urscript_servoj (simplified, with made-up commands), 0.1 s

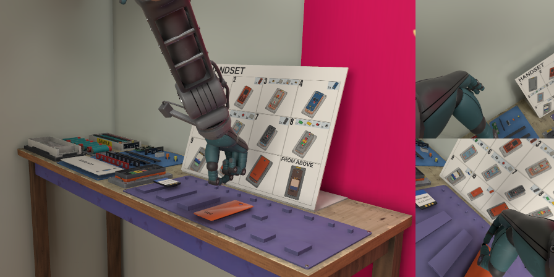R joints -59 64 3 114 7 -15 48, 261 -411 44, -1 1 -100, 98 19 -1, 0, tips 18 35 106, 18 56 108, 7 44 67, -10 42 60. L joints 102 19 -88 133 68 -101 111, 340 -21 445, 0 0 -100, -100 0 0, 96, tips 15 12 123, 21 -106 124, 4 -106 125, -13 -107 122. Torso joints 561. Base. Camera -343 -997 296, 68 71 -18, 73 -69 2
right: servoj([-1.0275, 1.1104, 0.0534, 1.9819, 0.1219, -0.2663, 0.8415])
right: rq_move(255)
right: set_thumb([0.018, 0.035, 0.106])
right: set_index([0.018, 0.056, 0.108])
right: set_middle([0.007, 0.044, 0.067])
right: set_ring([-0.010, 0.042, 0.060])
left: servoj([1.7743, 0.3396, -1.5427, 2.3297, 1.1810, -1.7658, 1.9456])
left: rq_move(0)
left: set_thumb([0.015, 0.012, 0.123])
left: set_index([0.021, -0.106, 0.124])
left: set_middle([0.004, -0.106, 0.125])
left: set_ring([-0.013, -0.107, 0.122])
set_torso([0.561])
set_base([0.000, 0.000, 0.0000])

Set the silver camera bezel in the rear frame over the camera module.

right: servoj([-0.7840, 1.2199, -0.2186, 2.0091, 0.1574, -0.2729, 0.7645])
right: set_thumb([0.019, 0.039, 0.104])
right: set_index([0.020, 0.052, 0.105])
right: set_ring([-0.010, 0.042, 0.059])
left: servoj([1.7743, 0.3407, -1.5425, 2.3296, 1.1807, -1.7649, 1.9448])
